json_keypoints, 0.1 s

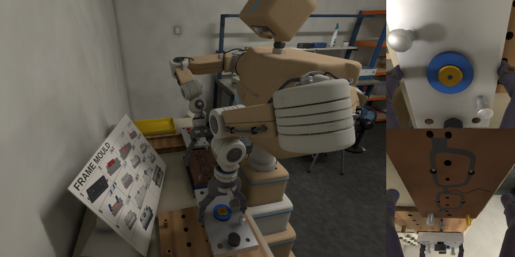R 276 -7 75, 0 50 -87, -100 0 1, 126, tips 0 -75 146, 0 74 147. L 296 282 93, 0 0 -100, 100 0 0, 113, tips 0 64 147, 0 -65 147. Base. Camera 469 675 605, -19 -86 -47, -98 21 0
{"right": {"points": [276.0, -66.7, 179.2, 348.7, -7.3, 74.7, 202.6, -6.8, 75.5], "thumb": [0.0, -74.5, 146.1], "index": [0.0, 74.1, 146.6]}, "left": {"points": [296.6, 281.9, 213.5, 362.6, 281.6, 93.3, 230.1, 282.1, 93.7], "thumb": [0.0, 64.4, 146.8], "index": [0.0, -64.7, 147.0]}, "base": [0.0, 0.0, 0.000]}

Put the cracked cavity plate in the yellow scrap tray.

{"right": {"points": [274.9, -68.0, 166.9, 340.2, -8.0, 63.3, 210.8, -7.3, 63.0], "thumb": [0.0, -62.1, 146.1], "index": [0.0, 61.6, 146.7]}, "left": {"points": [296.8, 281.8, 216.9, 355.3, 281.6, 96.8, 237.6, 282.0, 97.1], "thumb": [0.0, 12.5, 142.8], "index": [0.0, 10.2, 130.9]}, "base": [0.2, 0.1, 0.000]}
